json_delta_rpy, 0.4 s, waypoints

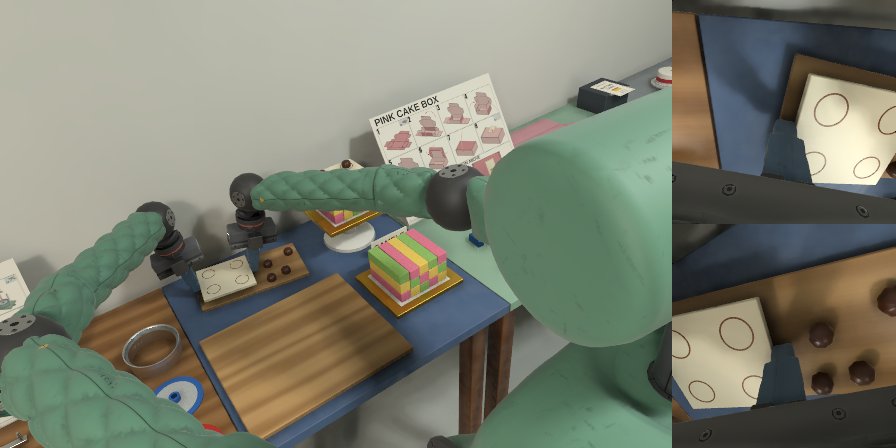R 993 193 813, 0 16 -99, 2 -99 -16, 0. L 990 342 812, 0 -16 -99, 1 -99 16, 0. Camera -81 269 1642, 79 -22 -58, -35 -93 -12

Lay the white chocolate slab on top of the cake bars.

{"right": {"position": {"x": -3.3, "y": 1.0, "z": 31.4}, "rotation": {"roll": 0.5, "pitch": 0.0, "yaw": 0.1}}, "left": {"position": {"x": -3.1, "y": -6.7, "z": 30.9}, "rotation": {"roll": -0.6, "pitch": 0.0, "yaw": -0.1}}}
